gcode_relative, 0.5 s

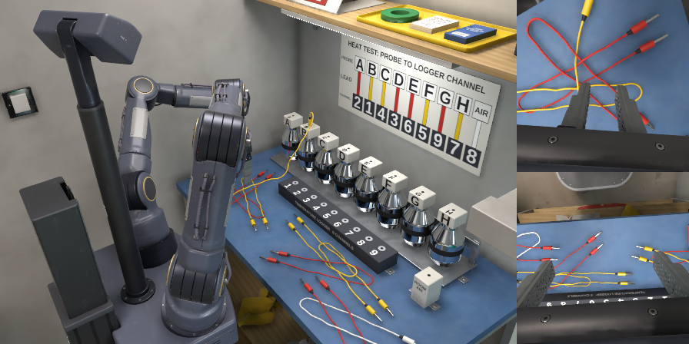R 307 33 346, 0 0 -100, 0 100 0, 110. L 488 391 156, -12 9 -99, 54 84 1, 28. Base. Camera -215 -931 1030, 44 72 -54, 83 -55 -5

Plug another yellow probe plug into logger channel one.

T2 G91 G1 X-93.1 Y22.1 Z-60.1 A13.5 B19.8 C-10.4 S31.5
